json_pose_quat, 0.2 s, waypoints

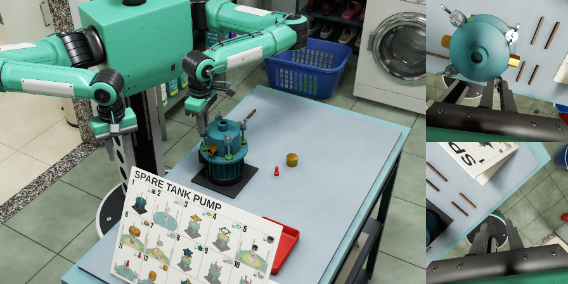R 517 -313 260, -1 -1 -100, -16 -99 1, 32. L 505 -40 217, 0 1 -100, 49 -87 -1, 13. Base. Camera 1564 -676 1123, -67 42 -61, 56 83 -4
{"right": {"position": [0.517, -0.313, 0.260], "rotation": [0.004, 0.997, -0.080, -0.005], "gripper": 0.032}, "left": {"position": [0.505, -0.040, 0.217], "rotation": [0.003, -0.967, -0.254, -0.001], "gripper": 0.013}, "base": [0.000, 0.000, 0.000]}

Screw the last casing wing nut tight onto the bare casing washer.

{"left": {"position": [0.506, -0.040, 0.217], "rotation": [0.004, -0.977, -0.213, 0.000], "gripper": 0.007}}
